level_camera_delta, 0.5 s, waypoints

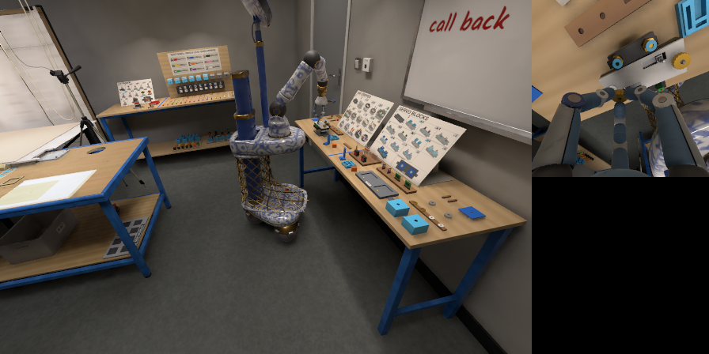R 362 553 1700, -5 100 1, -74 -3 -67, 16, tips 0 -17 146, 14 7 145, -13 6 145. Base. Camera 1392, -5 53 85, 100 9 0

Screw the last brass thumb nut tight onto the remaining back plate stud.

R498499506501496500485t500504498i496497498m506495496 B500500500
